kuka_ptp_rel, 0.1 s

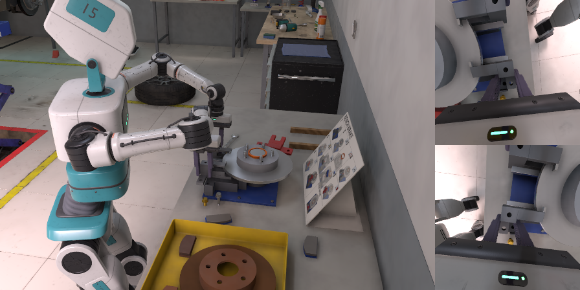R joints 99 7 -105 94 -83 70 16, 414 55 79, 4 10 -99, 94 -35 1, 36. L joints 101 47 -109 97 -78 75 -64, 476 219 78, -3 -11 -99, -94 35 -1, 36. Torso joints 355. Base. Camera 281 -1277 909, 12 88 -47, 99 -14 0

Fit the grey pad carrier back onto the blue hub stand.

R: PTP_REL {A1 -0.05, A2 -0.18, A3 0.04, A4 -0.42, A5 0.07, A6 0.05, A7 -0.24}
R: GRIP(25.6)
L: PTP_REL {A1 0.01, A2 0.04, A3 0.04, A4 -0.14, A5 0.04, A6 0.09, A7 -0.17}
L: GRIP(0.2)
